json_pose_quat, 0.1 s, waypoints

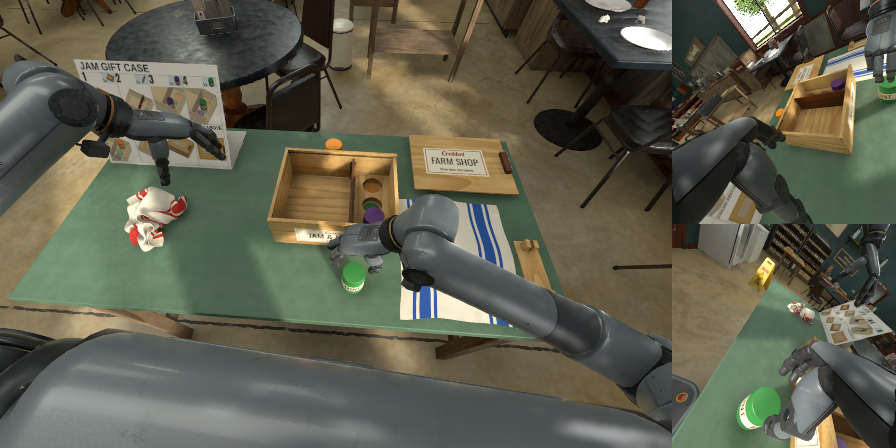R 357 1 126, -1 0 -100, 19 98 0, 59, tips 17 9 124, 27 84 124, 6 84 124, -13 40 67. L 470 359 261, 0 0 -100, -76 64 0, 96, tips 17 13 122, 29 -106 123, 6 -107 125, -18 -107 121. Base. Head 8 58. Camera 118 10 666, 52 7 -85, 14 -99 0
{"right": {"position": [0.357, 0.001, 0.126], "rotation": [0.004, -0.096, -0.995, -0.001], "gripper": 0.059, "thumb": [0.017, 0.009, 0.124], "index": [0.027, 0.084, 0.124], "middle": [0.006, 0.084, 0.124], "ring": [-0.013, 0.040, 0.067]}, "left": {"position": [0.470, 0.359, 0.261], "rotation": [0.002, 0.421, -0.907, 0.001], "gripper": 0.096, "thumb": [0.017, 0.013, 0.122], "index": [0.029, -0.106, 0.123], "middle": [0.006, -0.107, 0.125], "ring": [-0.018, -0.107, 0.121]}, "base": [0.000, 0.000, 0.000], "head": [0.139, 1.012]}

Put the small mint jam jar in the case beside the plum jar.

{"right": {"position": [0.358, 0.001, 0.108], "gripper": 0.070, "thumb": [0.017, 0.002, 0.124], "index": [0.028, 0.092, 0.124], "middle": [0.006, 0.092, 0.124]}, "left": {"position": [0.470, 0.358, 0.261], "rotation": [0.003, 0.426, -0.905, -0.001]}, "head": [0.124, 1.014]}
